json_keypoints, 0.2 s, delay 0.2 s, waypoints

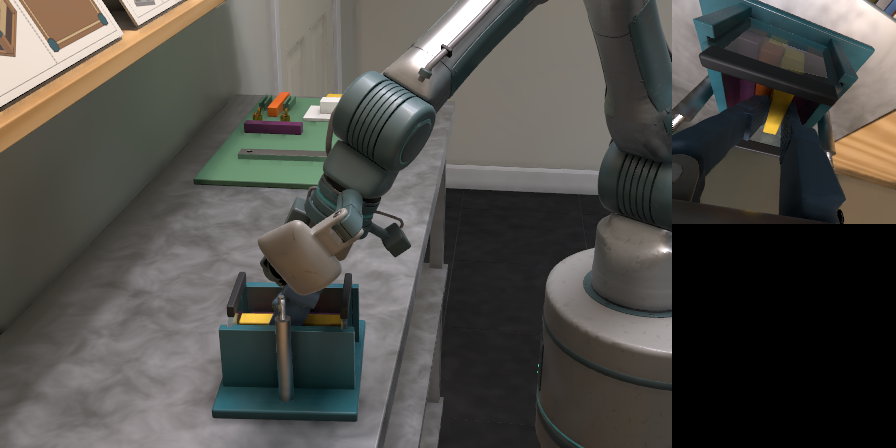R 324 550 71, 39 15 -91, -39 92 -1, 19. Base. Camera -118 1296 574, 41 -81 -41, -90 -44 -2
{"arm": {"points": [276.7, 531.6, 180.2, 331.4, 532.3, 71.6, 316.5, 568.0, 71.3]}, "base": [0.0, 0.0, 0.000]}

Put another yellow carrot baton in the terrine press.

{"arm": {"points": [277.4, 532.9, 180.7, 332.3, 530.1, 71.8, 315.8, 570.6, 71.2]}, "base": [0.3, -0.6, 0.000]}
